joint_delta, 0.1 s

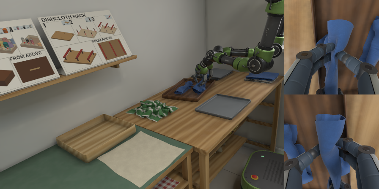R joints -21 7 91 -19 -53 -154, 579 -69 81, 13 0 -99, -99 0 -13, 15, tips 0 -22 145, 12 10 146, -12 11 146. L joints -23 6 91 -21 -54 -151, 570 55 80, 14 0 -99, 99 0 14, 0, tips 0 14 145, 12 -2 147, -12 -4 147. Torso joints 714. Base. Camera -90 1525 635, 60 -72 -35, -79 -60 -12

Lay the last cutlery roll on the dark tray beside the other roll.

R509526441505531503486t500512496i500492497m500491496 L510526440502531503500t500494498i500506498m500505497 B500500500
